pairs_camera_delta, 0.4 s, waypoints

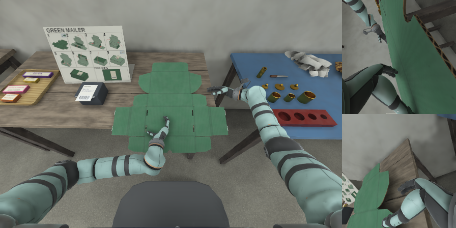R 218 -123 684, -99 11 5, 0 -44 90, 70, tips 13 -2 104, 18 80 105, 3 80 105. L -68 57 623, -47 -39 79, -77 62 -15, 81, tips 9 14 101, 17 -93 102, 3 -93 104. Base. Head 0 48. Camera 1340, 0 -56 -83

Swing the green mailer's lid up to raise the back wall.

R: position x=-4 y=-1 z=+7 rotation rx=+0.1 ry=+0.1 rz=-0.2 grip=-1 thumb thumb_x=+0 thumb_y=+0 thumb_z=+0 index index_x=+0 index_y=+0 index_z=+0 | L: position x=-1 y=+0 z=+1 rotation rx=+1.5 ry=+0.3 rz=-0.4 thumb thumb_x=+10 thumb_y=+0 thumb_z=+0 index index_x=+1 index_y=+0 index_z=+0 middle middle_x=+0 middle_y=+0 middle_z=+0 | base forward=+0 left=+0 turn_left=+0.0
